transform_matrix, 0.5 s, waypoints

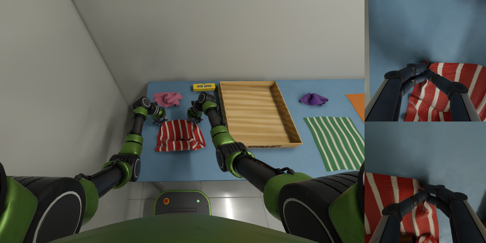R 603 -86 29, 6 -10 -99, 19 -97 11, 0, tips 0 -6 142, 12 8 145, -12 8 144. L 594 143 30, 4 0 -100, 17 -99 0, 0, tips 0 5 142, 12 -6 144, -12 -6 144. Base. Head 0 60. Camera 102 1 909, 49 0 -87, 0 -100 0
right matrix: 0.979 0.194 0.065 0.603 0.200 -0.974 -0.101 -0.086 0.043 0.112 -0.993 0.029; gripper: 0.000; thumb: 0.000 -0.006 0.142; index: 0.012 0.008 0.145; middle: -0.012 0.008 0.144
left matrix: 0.985 0.170 0.039 0.594 0.170 -0.985 0.003 0.143 0.039 0.003 -0.999 0.030; gripper: 0.000; thumb: 0.000 0.005 0.142; index: 0.012 -0.006 0.144; middle: -0.012 -0.006 0.144
base: 0.000 0.000 0.000
head: -0.001 1.052

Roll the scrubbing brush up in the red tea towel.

right matrix: 0.977 0.170 0.130 0.588 0.183 -0.978 -0.099 -0.085 0.111 0.120 -0.987 0.059; thumb: 0.000 0.011 0.133; index: 0.012 -0.007 0.138; middle: -0.012 -0.007 0.138
left matrix: 0.982 0.152 0.114 0.577 0.153 -0.988 0.001 0.140 0.112 0.016 -0.994 0.060; thumb: 0.000 -0.012 0.132; index: 0.012 0.009 0.137; middle: -0.012 0.007 0.137
head: -0.002 1.051
